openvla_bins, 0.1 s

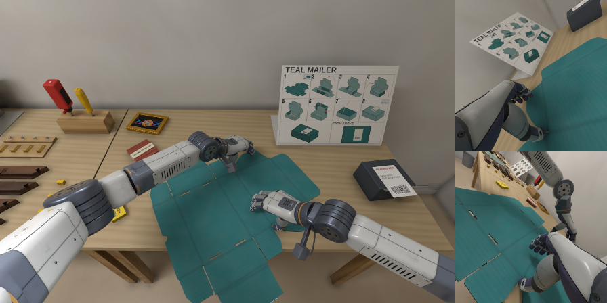R 113 198 666, -19 54 82, -74 -63 24, 67, tips 14 7 124, 21 90 126, 4 89 125, -12 90 122, -27 91 108. L 53 31 816, 19 53 83, -75 63 -23, 70, tips 16 -4 124, 21 -89 126, 4 -90 125, -12 -90 122, -28 -91 108. Base. Head 0 48. Camera 652, 0 -67 -74

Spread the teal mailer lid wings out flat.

134 124 132 128 128 128 194 128 128 128 128 128 128 128 128 128 128 128 128 128 128 128 120 131 125 128 128 128 201 128 128 128 128 128 128 128 128 128 128 128 128 128 128 128 128 128 128 128 128
